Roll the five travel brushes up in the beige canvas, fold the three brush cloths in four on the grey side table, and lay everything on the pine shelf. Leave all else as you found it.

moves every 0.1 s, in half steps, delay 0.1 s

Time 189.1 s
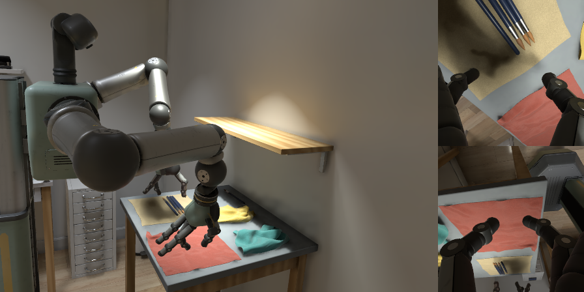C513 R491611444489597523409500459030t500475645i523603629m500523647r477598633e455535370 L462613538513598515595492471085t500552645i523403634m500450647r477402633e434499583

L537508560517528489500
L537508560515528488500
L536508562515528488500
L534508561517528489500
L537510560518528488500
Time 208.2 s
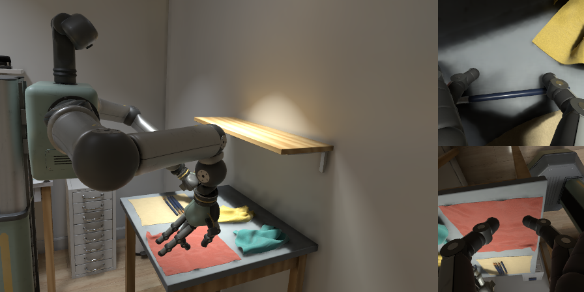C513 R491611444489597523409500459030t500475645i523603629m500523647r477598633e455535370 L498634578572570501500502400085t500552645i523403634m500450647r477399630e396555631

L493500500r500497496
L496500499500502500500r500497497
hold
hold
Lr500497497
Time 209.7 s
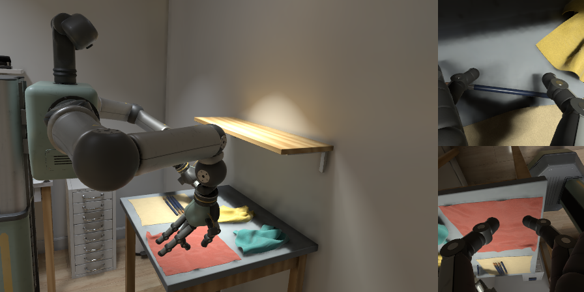C513 R491611444489597523409500459030t500475645i523603629m500523647r477598633e455535370 L495627578565575512521497402085t500552645i523403634m500450647r477399631e402552628

L488484500495470508500
L488484500495470508500
L488484500495470508500e551476469
L488484500496472509500e552462467
L488486500497476508500e545458472
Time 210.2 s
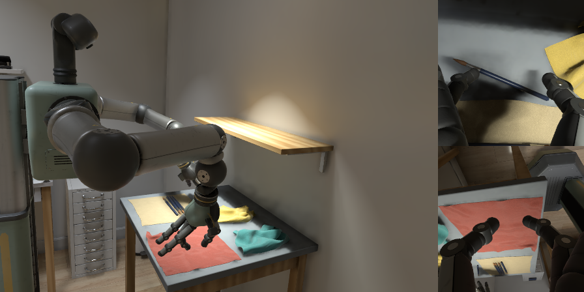C513 R491611444489597523409500459030t500475645i523603629m500523647r477598633e455535370 L492623578554581524548494412085t500552645i523403634m500450647r477399631e414549621

L490490501497480505500e531466478
L492492502497484505500e523474479
L494494501e513484487
hold
hold
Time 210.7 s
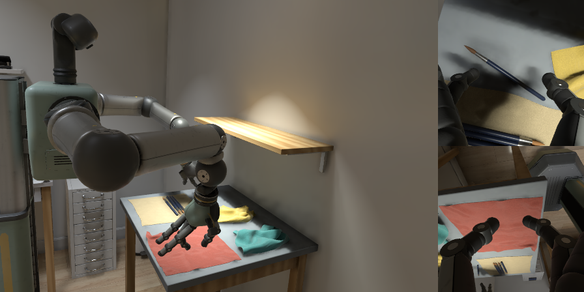C513 R491611444489597523409500459030t500475645i523603629m500523647r477598633e455535370 L490621578545584530561495421085t500552645i523403634m500450647r477399631e422541616

hold
Lt500503501m500497501
Lt500510502m500490501
Lt500514502m500483501
Lt500517500m500481499
Lt500516498m500485499
hold
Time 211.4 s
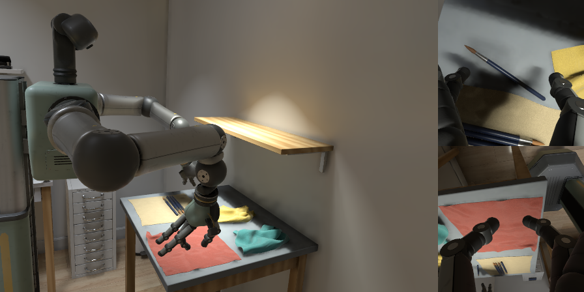C513 R491611444489597523409500459030t500475645i523603629m500523647r477598633e455535370 L490621578545584530561496421108t500562647i523403634m500437648r477399631e422541616

hold
hold
Lt500501500
Le505476496
Le514446490
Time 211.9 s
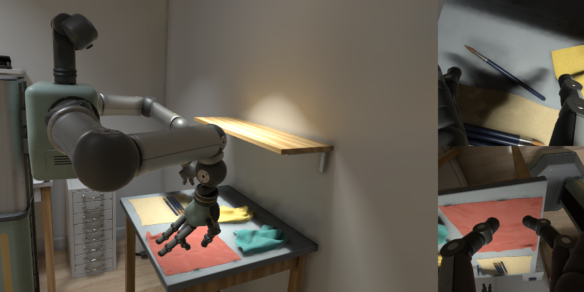C513 R491611444489597523409500459030t500475645i523603629m500523647r477598633e455535370 L490621578545584530561495421126t500576645i523403634m500426647r477399631e422541616

L498498499e517432482
L498498499e519428474
Le517428470
Le515428467
Le516432461
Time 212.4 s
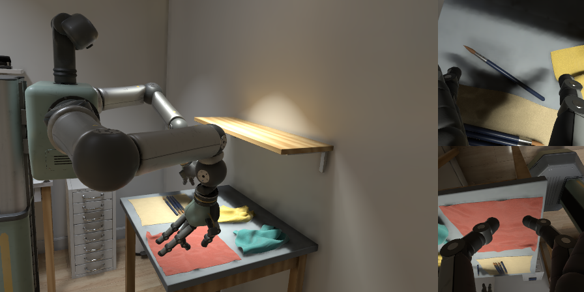C513 R491611444489597523409500459030t500475645i523603629m500523647r477598633e455535370 L490621578545584530561496421126t500576645i523403634m500426647r477399631e426523611

Le516432453
L498498499e518438447
Le517440442
Le512450448
L498498503
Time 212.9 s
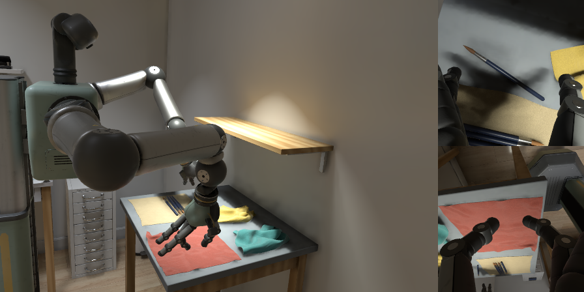C513 R491611444489597523409500459030t500475645i523603629m500523647r477598633e455535370 L490621578545584530561496421126t500576645i523403634m500426647r477399631e430505598

hold
hold
L497498501
hold
L498498499498498499500t500496500i500494495m500504500r500498498
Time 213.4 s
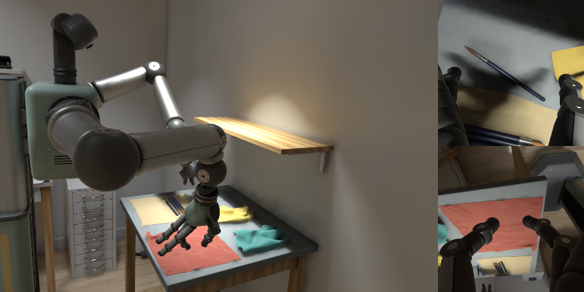C513 R491611445489597523409500459030t500475645i523603629m500523647r477598633e455535370 L490621578545584530561496421126t500576645i523403634m500426647r477399631e430502595

L497500501498494499500t500493500m500507500
L497504501499492502500t500490500m500510500e504516505
L499504502498490503500t500489500i500497497m500510500r500498498e504522508
L499504504498488503500t500490500m500510500e506520506
L499504502498488503500t500492499m500510499e507524507
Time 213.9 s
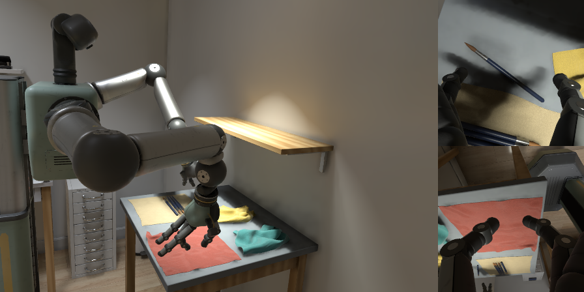C513 R491611444489597523409500459030t500475645i523603629m500523647r477598633e455535370 L490622578542585532566495425112t500566645i523398630m500436647r477400631e431504596

L497504501498488503500t500494499m500510499
L496504502498488503500t500495500m500510500e506522506
L499504502496488502500t500494500m500510500
L498506503496488502500t500493500m500511496e504522505
L499504502498488503500t500491500m500512492e506528506
